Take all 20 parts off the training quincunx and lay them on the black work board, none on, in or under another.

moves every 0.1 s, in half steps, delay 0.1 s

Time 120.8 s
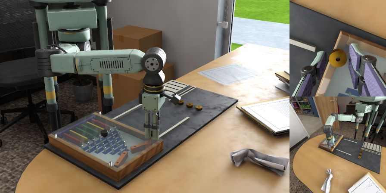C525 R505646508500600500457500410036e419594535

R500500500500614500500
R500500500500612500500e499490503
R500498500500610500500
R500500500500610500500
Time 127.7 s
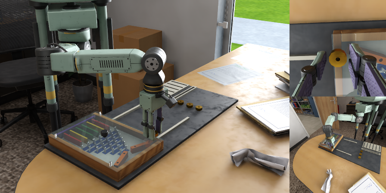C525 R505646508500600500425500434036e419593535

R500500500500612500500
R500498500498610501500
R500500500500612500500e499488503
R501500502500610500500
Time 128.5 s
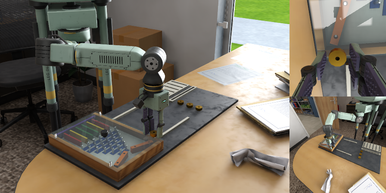C525 R505646508500600500431500572036e419586537

hold
hold
R500500500500498500484
hold
R500500500500500500500
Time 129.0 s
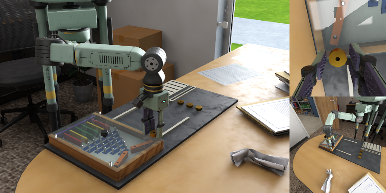C525 R505646508500600500432500573036e419586537

hold
hold
hold
R498500501500500500493
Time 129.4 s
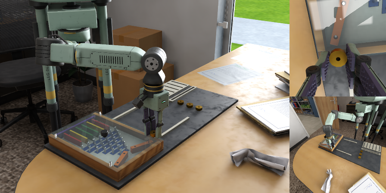C525 R505646508500600500432500573026e419586537

hold
R498498501500476500500
R498498501500432500500
R498498501500398500500
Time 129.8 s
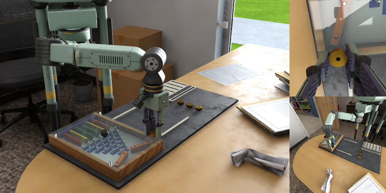C525 R505646508500600500427500569025e419586537

R500498500500390500500
R500498500500386500500
R500498500500386500500
R500498500500388500500
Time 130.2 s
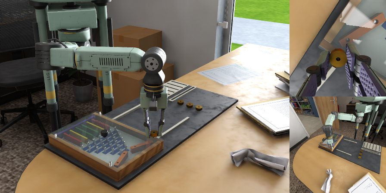C525 R505646508500600500400500497025e419590536

R500498500500388500500
R500498500500390500500
R500496500500390500500
R500496500500390500500
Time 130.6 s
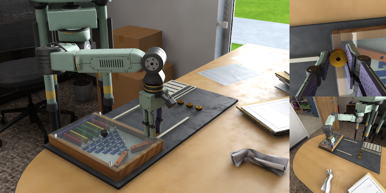C525 R505646508500600500435500424025e419593535

R500496500500390500500
R500496500500388500500
R502496499502388499500e501518497
R502496499502388499500
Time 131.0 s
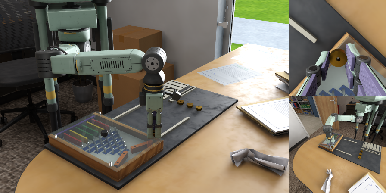C525 R505646508499600500512500401025e419595534

R502496499500390500500
R502496499499388498500
R502496499502390499500
R503496501502390499500
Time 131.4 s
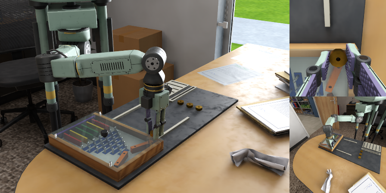C525 R505646508499600500582500443025e420598534

R503494501499388498500
R503494501499388498500
R503494501500388500500
R501496502500390500500
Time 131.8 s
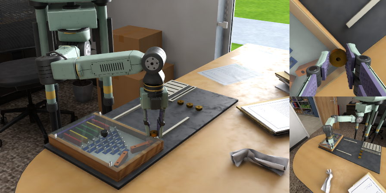C525 R505646508500600500598500522025e420600534

R501500502502388499500
R501500502502414499500
R501500502500456500500
hold
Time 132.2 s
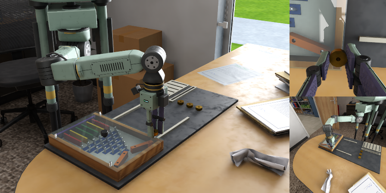C525 R505645508500600500556500583025e420601533

hold
R501490502
R501478502
R501468502
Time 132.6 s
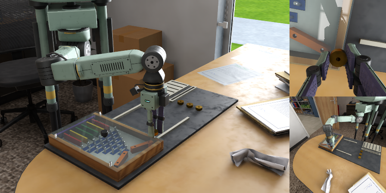C525 R505644508500600499551500586025e420600534

R500466500
R499478498
hold
hold
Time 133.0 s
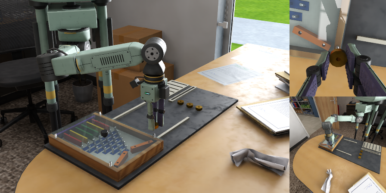C525 R505638508500600500551500586025e421597534

hold
R517492518500518500500
R535486537500540500500
R546488547500562500500
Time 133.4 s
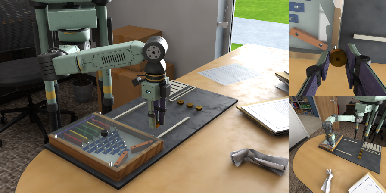C525 R507637510500600500559500581025e422597534

R547494549500580500500e531478505
R545498550500588500500
R547498549500592500500
R547500549502592499500
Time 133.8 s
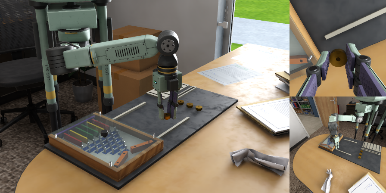C525 R517636521499600499594501533025e429592535

R546500547502590499500
R546500547500592500500
R546498547500592500500
R546500547499592498500
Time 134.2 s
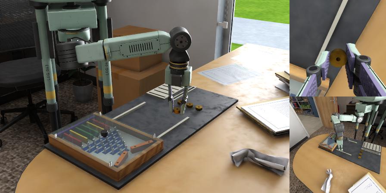C525 R527636532499600500594501466025e437589537

R546500547499592498500
R544498548500592500500
R544498548502590499500
R546500547499588498500
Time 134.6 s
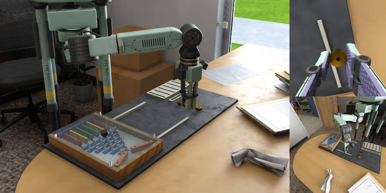C525 R537636542499600500551501414025e447585540

R546500547499590498500
R546500547500592500500
R546500547500590500500
R549504553499590498500
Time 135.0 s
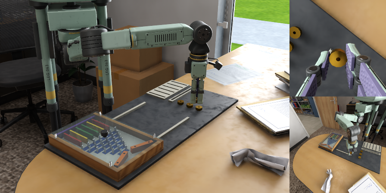C525 R547636553499600500486500401025e456581545

R554510557499586498500e554512522
R555538558500560500500e558536517
R554566557502534499500
R534576536
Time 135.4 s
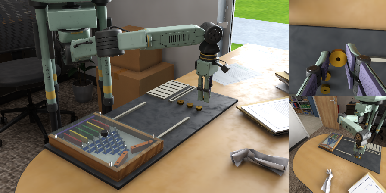C525 R558642565499600500438500422025e468583550

R516574516499504498500
R504556502
R500538500
R500516500
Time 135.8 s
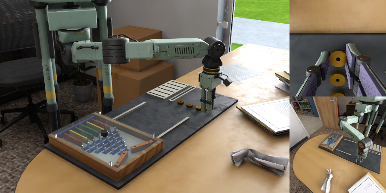C525 R562656569500600500435500424025e473590551

R500506500
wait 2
R500502500500500500514
R500502500500500500513
hold
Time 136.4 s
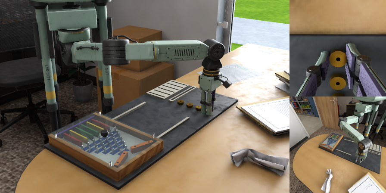C525 R562657569500600500435500424025e473591551

hold
hold
hold
R500484500
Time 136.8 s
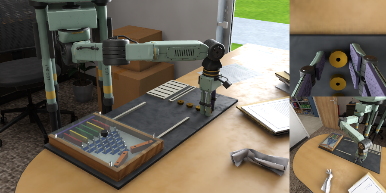C525 R562657569500600500435500424038e473591551

R500454500
R486426492500502500500
R463408480500506500500
R433418460500516500500
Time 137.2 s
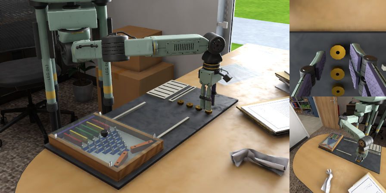C525 R561649568500600500435500424038e472587551

R408452445501528502500
R388480433501538502500e390500453
R383494429501540502500e382512455
R382500427501542502500e378502469
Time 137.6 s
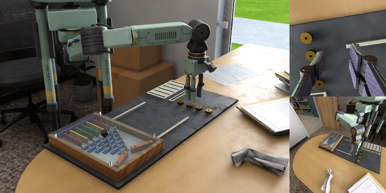C525 R543637557501600500422500438038e453581544

R381500430501544502500e379492482
R380500433501544502500
R380500428501544502500
R384500431501542502500
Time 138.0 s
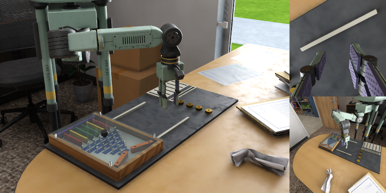C525 R517636542501600500406501466038e426580539

R382502432501542502500e392502514
R382500432501542502500e395530510
R384500431501542502500e404532514
R387502432501536502500e412518523
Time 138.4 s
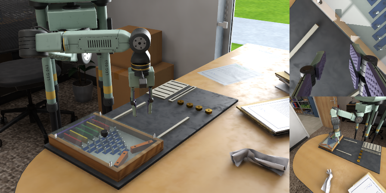C525 R492636527501600500400501496038e403582541

R398500439501524502500e427508526
R408500445499516503500
R429500458
R454500473
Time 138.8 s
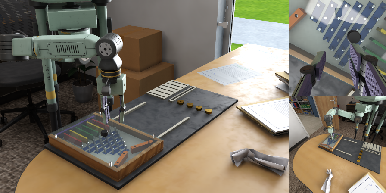C525 R470636513501600500401501517038e386585546

R480500489500500500500
hold
hold
hold
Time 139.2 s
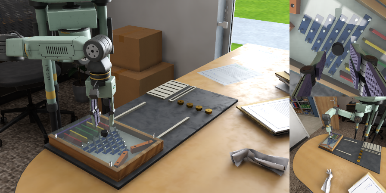C525 R463636509501600500402501518038e382585548

R502516499
R502534499
R500542500
R500536500
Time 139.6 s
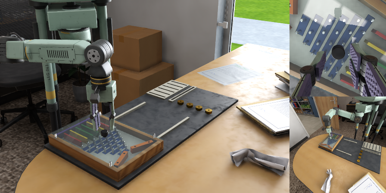C525 R464641509500600500402500518038e382587547

R500528500
R501520502
R500510500
hold
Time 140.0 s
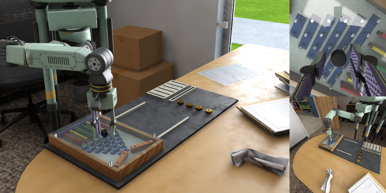C525 R464646509500600500402500518038e381589546

hold
hold
R500500500500500500477
hold
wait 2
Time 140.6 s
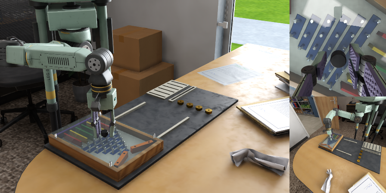C525 R464646509500600500402500518033e381590546

hold
hold
hold
hold
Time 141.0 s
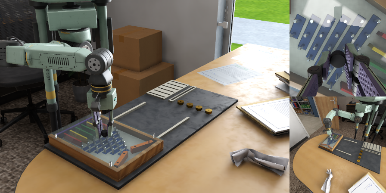C525 R464646509500600500402500518022e381590546

R500500500500500500490
hold
R500498500
R500492500
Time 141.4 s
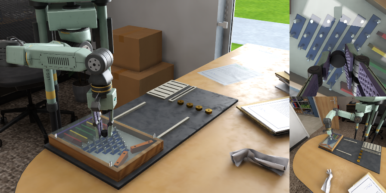C525 R464646509500600500402500518022e381590546

R500482500
R500474500
R501470502
R501464502
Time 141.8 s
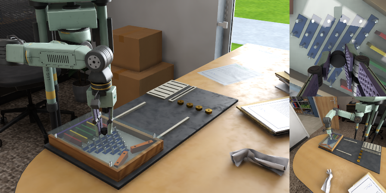C525 R464644509500600500402500518022e381588547

R500470500
R499484498
hold
hold
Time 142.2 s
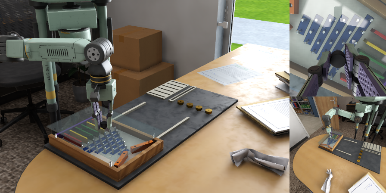C525 R464638509500600500402500518022e382586547

hold
R517498522
R537498543
R559498565498500501500
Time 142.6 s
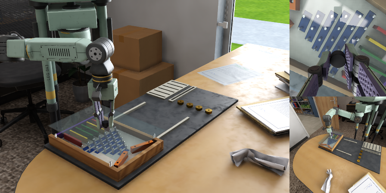C525 R466639512501600500402500518022e382586547

R569498580
R578498591e549490481
R583498595e560490479
R581498592
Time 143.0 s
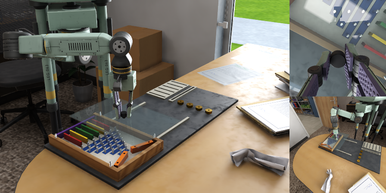C525 R481639530500600499402500518022e390582544

R581500592
R578510591e578520471
R568524578e575536470
R540546546
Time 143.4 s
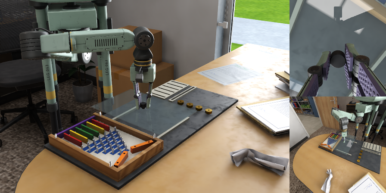C525 R498641550500600499402500518022e407582540

R515562519
R500554500
R499536498
R498514501
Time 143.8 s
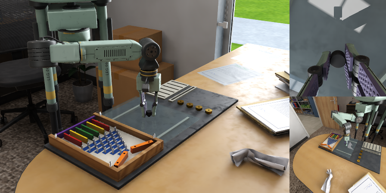C525 R502652554500600500402500518022e413588537

hold
R499498498
hold
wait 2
R500500500500500500514
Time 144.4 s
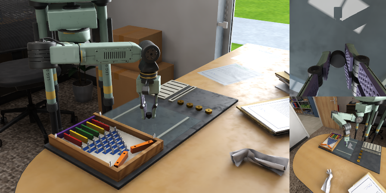C525 R502653554500600500402500518022e413589537

R500500500500500500510
hold
hold
R500486500
